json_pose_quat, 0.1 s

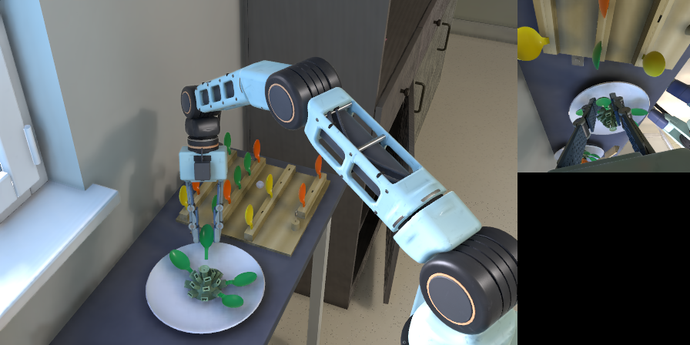R 552 -224 65, -16 36 -92, -91 -41 0, 30. Base. Camera 81 586 968, 31 -72 -62, -92 -39 0
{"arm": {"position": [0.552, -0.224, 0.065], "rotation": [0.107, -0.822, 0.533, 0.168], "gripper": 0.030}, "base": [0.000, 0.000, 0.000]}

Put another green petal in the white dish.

{"arm": {"position": [0.552, -0.223, 0.054], "rotation": [0.112, -0.821, 0.532, 0.172], "gripper": 0.029}}
